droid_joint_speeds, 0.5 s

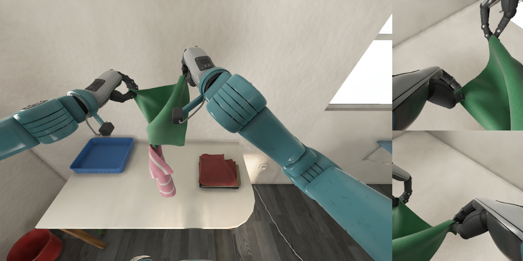R joints 58 10 -51 123 -5 -83 47, 491 22 851, 75 24 -62, 59 19 79, 0, tips 15 46 121, 21 55 126, 4 54 124. L joints 64 66 -63 130 8 -44 76, 514 197 790, 72 -26 -65, -63 17 -76, 0, tips 17 -44 122, 22 -55 125, 4 -51 123. Torso joints 747. Base. Head 0 42. Camera 93 1 1011, 74 0 -67, 0 -100 0

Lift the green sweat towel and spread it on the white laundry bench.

[0.20, -0.09, -0.08, -0.04, 0.15, 0.08, 0.07, 1.00, 0.000, 0.000, 0.000, 0.000, 0.000, 0.000, 0.000, 0.000, 0.000, -0.16, 0.05, 0.00, -0.14, -0.09, 0.49, 0.10, 1.00, 0.000, 0.000, 0.000, 0.000, 0.000, 0.000, 0.000, 0.000, 0.000, 0.001, 0.000, 0.000, 0.000, 0.00, 0.00]
